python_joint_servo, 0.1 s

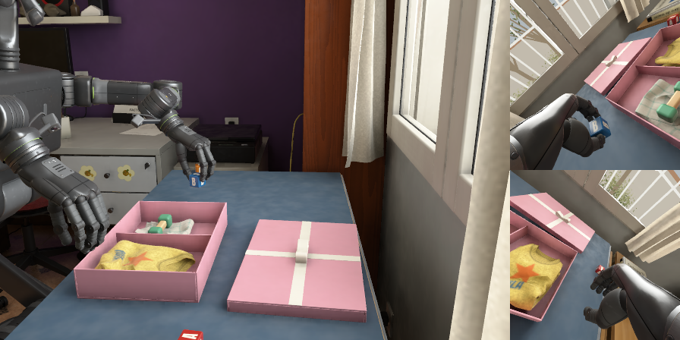R joints 129 77 -118 88 -91 55 -168, 546 -494 163, 0 1 -100, 100 0 0, 34, tips 15 23 124, 21 71 125, 4 71 126, -13 72 122, -28 74 109. L joints 94 26 -87 104 43 -71 69, 571 5 120, 16 -5 -99, -95 27 -17, 27, tips 14 -26 125, 24 -68 126, 6 -69 125, -10 -43 56, -22 -41 51. Torso joints 184. Base. Camera 967 -1105 469, -20 94 -28, 98 21 -1
right.servo_j([2.253, 1.348, -2.064, 1.542, -1.582, 0.954, -2.930])
right.gripper.move(0.034)
right.move_thumb(0.015, 0.023, 0.124)
right.move_index(0.021, 0.071, 0.125)
right.move_middle(0.004, 0.071, 0.126)
right.move_ring(-0.013, 0.072, 0.122)
right.move_little(-0.028, 0.074, 0.109)
left.servo_j([1.642, 0.456, -1.524, 1.813, 0.745, -1.237, 1.203])
left.gripper.move(0.027)
left.move_thumb(0.014, -0.026, 0.125)
left.move_index(0.024, -0.068, 0.126)
left.move_middle(0.006, -0.069, 0.125)
left.move_ring(-0.010, -0.043, 0.056)
left.move_little(-0.022, -0.041, 0.051)
torso.move(0.184)
base.move(0.000, 0.000, 0.000)

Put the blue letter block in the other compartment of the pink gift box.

right.move_index(0.021, 0.072, 0.126)
right.move_little(-0.028, 0.075, 0.110)
left.servo_j([1.639, 0.304, -1.519, 1.683, 0.703, -1.348, 1.310])
left.gripper.move(0.012)
left.move_thumb(0.017, -0.044, 0.120)
left.move_index(0.023, -0.059, 0.123)
left.move_middle(0.006, -0.062, 0.123)
left.move_little(-0.021, -0.041, 0.051)
